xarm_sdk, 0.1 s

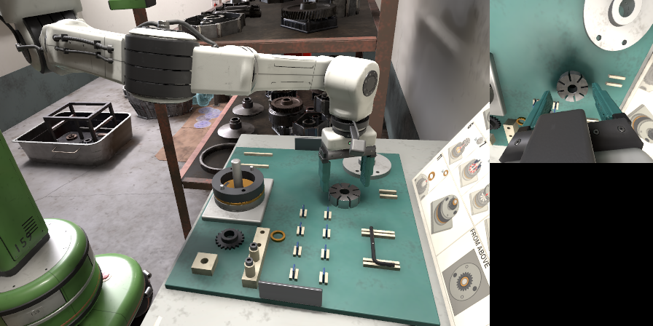R 917 6 60, -1 0 -100, 95 31 -1, 78. Base. Camera 877 -651 507, -22 83 -52, 97 21 -8
arm.set_servo_cartesian([917.2, 5.7, 60.3, -179.7, -0.2, 108.1])
arm.set_gripper_position(703)
base.move(0.0, 0.0, 0.0)

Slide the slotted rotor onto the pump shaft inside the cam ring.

arm.set_servo_cartesian([918.3, 5.4, 54.8, -180.1, -0.1, 108.5])
